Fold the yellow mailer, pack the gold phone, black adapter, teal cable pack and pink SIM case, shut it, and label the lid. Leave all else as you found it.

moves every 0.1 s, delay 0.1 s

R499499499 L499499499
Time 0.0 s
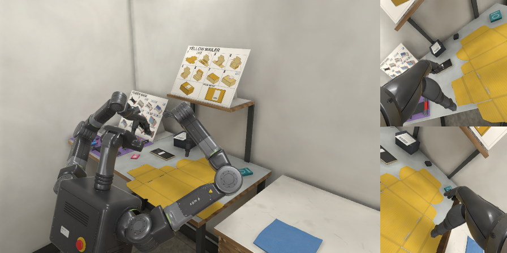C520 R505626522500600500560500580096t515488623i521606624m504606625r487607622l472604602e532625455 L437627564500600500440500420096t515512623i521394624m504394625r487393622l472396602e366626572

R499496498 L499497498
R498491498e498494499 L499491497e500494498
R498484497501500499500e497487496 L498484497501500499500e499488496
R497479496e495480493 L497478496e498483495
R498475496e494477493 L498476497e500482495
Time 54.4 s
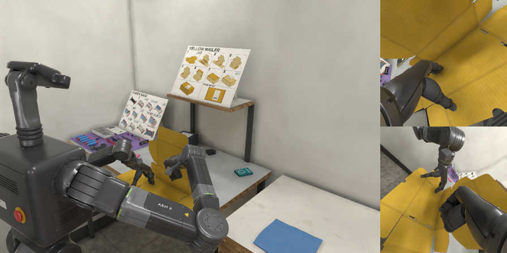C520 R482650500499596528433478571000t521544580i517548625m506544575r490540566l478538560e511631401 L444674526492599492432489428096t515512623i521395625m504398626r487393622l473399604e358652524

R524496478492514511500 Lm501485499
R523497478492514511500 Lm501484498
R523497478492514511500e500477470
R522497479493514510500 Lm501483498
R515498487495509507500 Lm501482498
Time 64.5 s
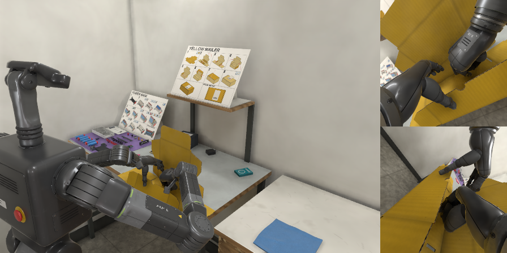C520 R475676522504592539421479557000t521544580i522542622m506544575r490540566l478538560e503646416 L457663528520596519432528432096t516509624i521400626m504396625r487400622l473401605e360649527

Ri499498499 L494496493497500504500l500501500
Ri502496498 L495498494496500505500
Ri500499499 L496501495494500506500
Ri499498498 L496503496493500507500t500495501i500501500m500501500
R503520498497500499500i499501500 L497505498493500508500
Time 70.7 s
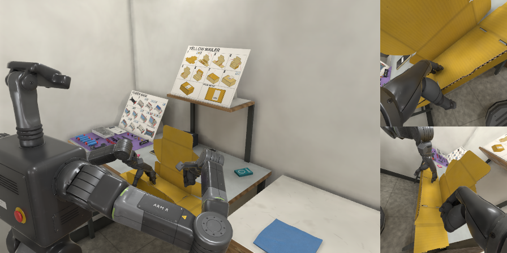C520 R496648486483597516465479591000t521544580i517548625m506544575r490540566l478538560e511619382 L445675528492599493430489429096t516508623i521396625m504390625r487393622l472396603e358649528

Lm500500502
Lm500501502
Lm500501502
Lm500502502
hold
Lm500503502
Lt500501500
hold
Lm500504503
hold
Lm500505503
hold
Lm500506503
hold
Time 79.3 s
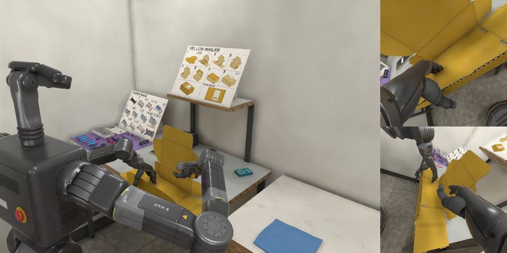C520 R496648486483597515465479591030t559593582i522638604m503638615r483619617l464585605e511619382 L446675529492599493430489430096t516508623i521396625m504393625r487393622l472396603e358649528

Rt498499503i503494506m500492507r501498502l501508494 Lt499500500
Rt497490511i502484514m500439520r502464519l502489507 Lm499513503
Rt490483516i503481515m501399491r505416504l509448511
Rt480480515i502480513m501410448r507405461l517423483
Rt480487509i501485508r506438441l515439458
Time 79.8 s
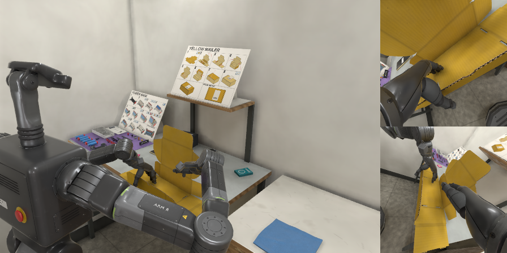C520 R496648486483597515465479591000t552594586i528628611m503584625r485598621l463598602e511619382 L446674529492599493430490430096t515508623i521396625m504394626r487393622l472396603e358649528

Rt488493503i500490505r502483455l512475457 Lm500512502
Rt495497500i499493503
Rt499497501m500501494r500501494l501500494
Rt500497501r500500498
Rr500500498l500500498
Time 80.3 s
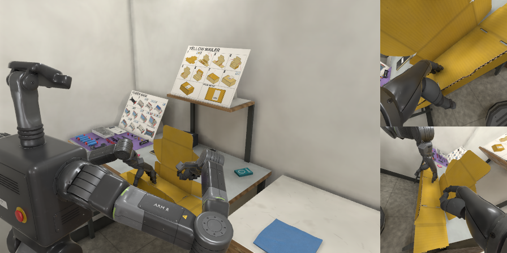C520 R496648486483597515465479591000t533580594i529610621m505539567r490537561l478537558e511619382 L446675529492599493430489430096t515508623i521396625m504394625r487393622l472396603e358649528

Rt500499500r500501499 Lt501500500
R503502499500501501500l500500498
R516509490498505503500r500501499l500500498
R530517481497509506500
R537521476496512507500l500501499
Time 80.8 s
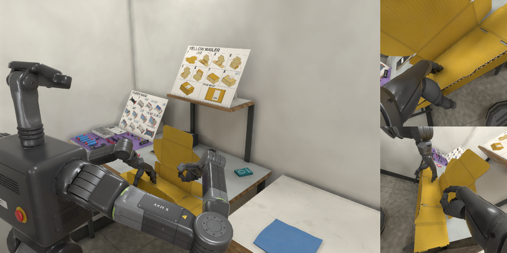C520 R499649484481597515468479592000t533578595i529610621m506540564r490538559l478537555e511618380 L446675529492599493430489430096t516508623i521396625m504394625r487393622l472396603e358649528

R538522478496512508500
R535525491496510507500 Lt499500500
R532528506497507506500
R525528522498504504500
R520526532
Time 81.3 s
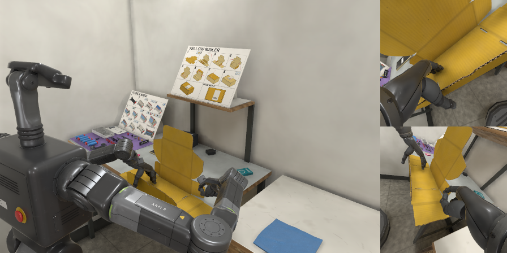C520 R516661477472595514487482598000t533578595i529610621m506540564r490538559l478538554e510617375 L446675528492599493430489430096t516508623i521396625m504393625r487393622l472396603e358649528

R516526538500500501500e502532543
R514526538500500501500
R514525537500500501500
R509523533499500501500
R491515520
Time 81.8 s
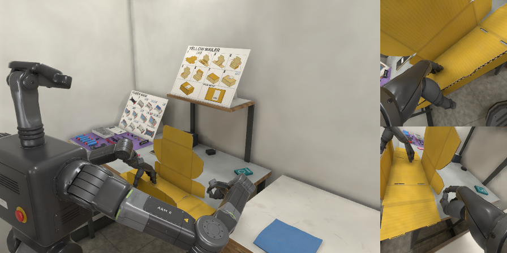C520 R525675494468594513489482598000t533578595i529610621m506540564r490538559l478538554e510633396 L446675529492599493430489430096t515508623i521396625m504394625r487393622l472396603e358649528

R474506503
R471499486501500497500 Lm500512504
R476496477501501495500 Lm500511504
R476495476501502491500
R472496481501502490500
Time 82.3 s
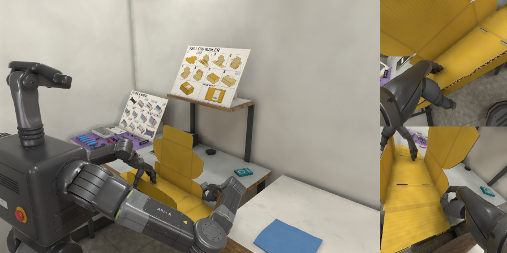C520 R517678494471595513489483598000t533578595i528610621m506540564r490538559l478538554e509634392 L446674529492599493430489430096t515508623i521396625m504394625r487393622l472396603e358649528

R468496489501501493500i501500500
R467497496
R467498505
R469499512500500500500
R471499519500503500500
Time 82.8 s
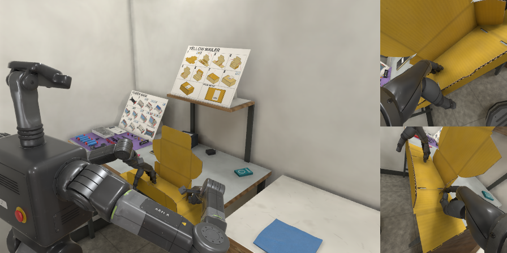C520 R502677488481597515489483598000t533578595i528610621m506540564r490538559l478538554e509628382 L446674529492599493430489430096t515508623i521396625m504393626r487393622l472396603e358649528

R474499523500506500500 Lm499512503
R479500527500509500500 Lm499512502
R485501530500512500500i501501500
R492502533500513500500
R498502531500513500500i501502500
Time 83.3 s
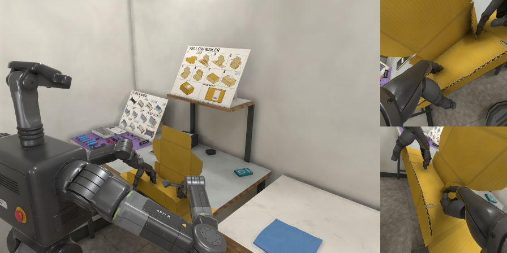C520 R490677500483597517501482598000t533578595i529609622m506540564r490538559l478538554e507636390 L446675529492599493430489430096t515508623i521396625m504394625r487393622l472396603e358649528

R501501521
R501500505500502500500
R501498485500494499500i500503499
R502498471500488499500
R508498466500485500500i499503499
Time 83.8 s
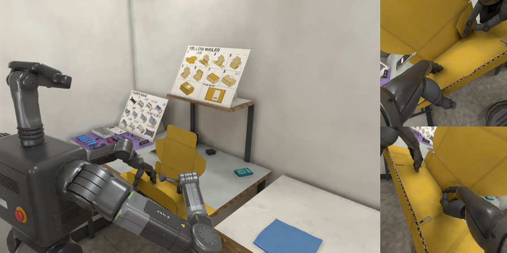C520 R490677506484597519509482598000t533578595i530611622m506540564r490538559l478538554e506640396 L446675529492599493430489430096t515508623i521396625m504394625r487393622l472396603e358649528

R516499468500486501500i499502499
R526499472500490501500i499499500
R533499481500493502500
R536497501500496505500i500497501 Lm500511503
R536497520500497509500
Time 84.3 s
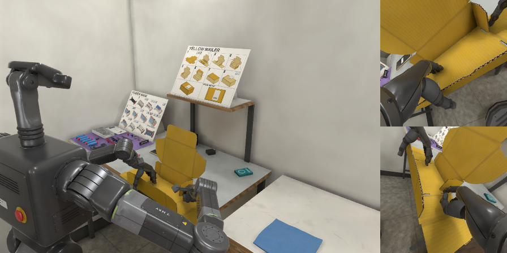C520 R499677490480597516490482598000t533578595i529612621m506540564r490538559l478538554e509628383 L446675528492599492430489430096t515508623i521396625m504394625r487393622l472396603e358649528

R533496532500497512500 Lm500512503
R528497535500497513500e500517548
R512497535500498512500
R496500529499498510500
R488501515499499506500 Lt501500500
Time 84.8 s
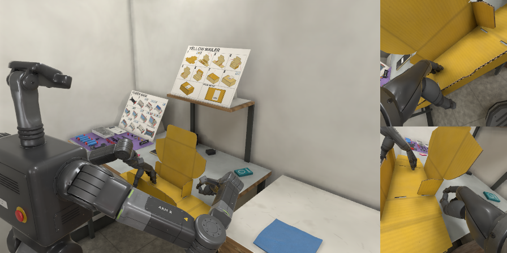C520 R513675504461591515488479597000t533578595i529610622m506540564r490538559l478538554e509636402 L446675529492599493430489430096t515508623i521396625m504394625r487393622l472396603e358649528

R489500502
R490499494
R490500492
R490500493 Lt499500500
R490500494 Lm500511504
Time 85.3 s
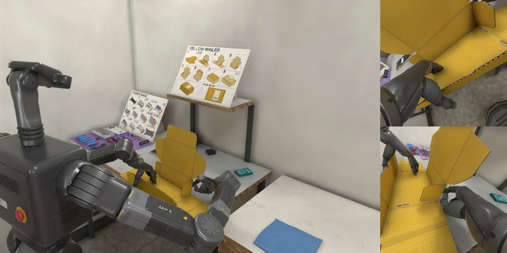C520 R507675505456589514489479597000t533578595i529610622m506540564r490538559l478538554e508638404 L446675529492599493430489430096t517508623i521396625m504394625r487393622l472396603e358649528

hold
Lt499499500
Lm500511503
Ri501500500
hold
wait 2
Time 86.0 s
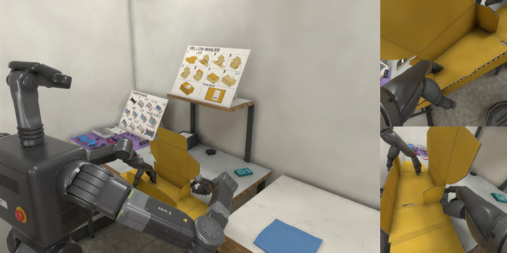C520 R505675504456589514489479597000t533578595i529611621m506540564r490538559l478538554e508637401 L446674529492599493430490430096t515508623i521396625m504394626r487393622l472396603e358649528

R501500500 Lm500510502
R510499498500500498500i501500499
R519499492500500495500
R517499478501500492500i500499500 Lt501500500
R507500463501499491500
R494501454501498492500
